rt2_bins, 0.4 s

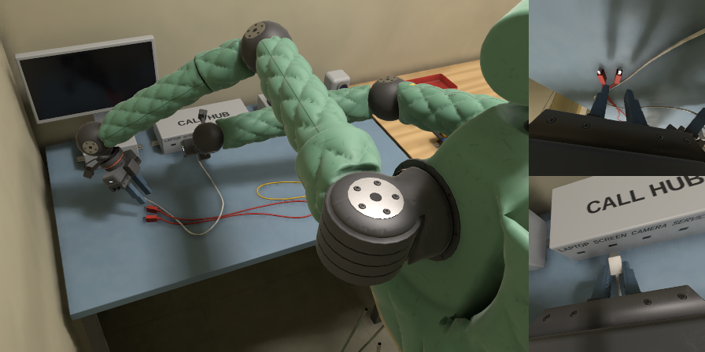R 874 278 38, 67 0 -74, 0 -100 0, 20. L 708 477 63, -30 -44 -85, 82 -58 1, 28. Base. Camera -269 584 1042, 65 -32 -69, -39 -92 5

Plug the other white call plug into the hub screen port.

0 135 128 128 127 128 128 255 128 128 128 128 128 128 190 128 128 128
